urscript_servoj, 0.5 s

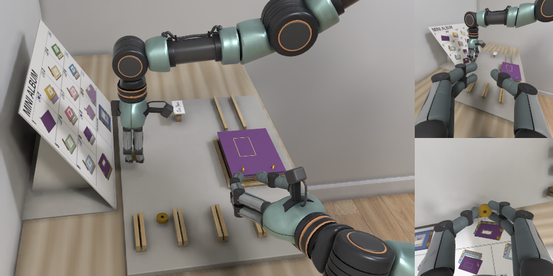R joints 48 5 36 3 -84 -84, 641 -285 871, 0 0 -100, 17 98 0, 14, tips 0 -16 145, 12 15 146, -12 15 146. L joints -1 5 106 79 -76 18, 475 40 1044, 28 -94 -20, -96 -29 0, 23, tips 0 21 145, 12 -20 146, -12 -19 146. Torso joints 812. Base. Camera 669 601 1554, -17 -79 -59, -98 19 3
servoj([0.8391, 0.0806, 0.6257, 0.0564, -1.4623, -1.4612]) # right
rq_move(226) # right
set_thumb([0.000, -0.016, 0.145]) # right
set_index([0.012, 0.015, 0.146]) # right
set_middle([-0.012, 0.015, 0.146]) # right
servoj([-0.0214, 0.0864, 1.8484, 1.3804, -1.3229, 0.3223]) # left
rq_move(208) # left
set_thumb([0.000, 0.021, 0.145]) # left
set_index([0.012, -0.020, 0.146]) # left
set_middle([-0.012, -0.019, 0.146]) # left
set_torso([0.812])
set_base([0.000, 0.000, 0.0000])

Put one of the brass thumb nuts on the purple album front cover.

servoj([0.6393, 0.0727, 0.9927, 0.0604, -1.6298, -1.6596]) # right
rq_move(254) # right
set_thumb([0.000, -0.006, 0.141]) # right
set_index([0.012, 0.008, 0.143]) # right
set_middle([-0.012, 0.007, 0.143]) # right
servoj([-0.0229, 0.0869, 1.8522, 1.3802, -1.3230, 0.3237]) # left
set_base([0.000, 0.000, 0.0001])
